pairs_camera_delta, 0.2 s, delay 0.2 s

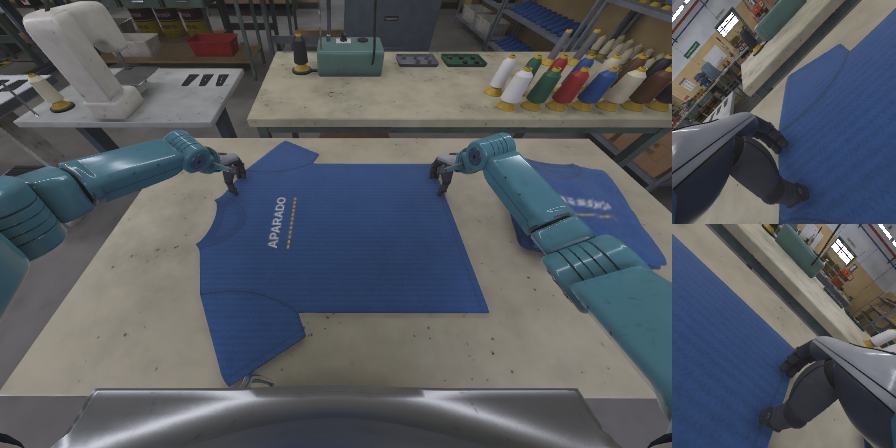R 317 -127 703, 0 58 81, 1 -81 58, 60, tips 15 9 124, 21 84 126, 4 84 125. L -306 -128 703, 0 58 81, -1 81 -58, 60, tips 15 -9 124, 21 -85 125, 4 -84 125. Base. Head 0 54. Camera 512, 0 -58 -81

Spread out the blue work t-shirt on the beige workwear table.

R: position x=+0 y=+3 z=+3 rotation rx=-0.3 ry=+0.0 rz=+0.0 grip=-8 thumb thumb_x=+0 thumb_y=+5 thumb_z=+0 index index_x=+0 index_y=-5 index_z=+0 middle middle_x=+0 middle_y=-5 middle_z=+0 | L: position x=+0 y=+2 z=+3 rotation rx=-0.2 ry=-0.1 rz=+0.1 grip=-9 thumb thumb_x=+0 thumb_y=-5 thumb_z=+0 index index_x=+0 index_y=+6 index_z=+1 middle middle_x=+0 middle_y=+5 middle_z=+0 | base forward=+0 left=+0 turn_left=+0.0 | head pan=-0.1 tilt=+0.0
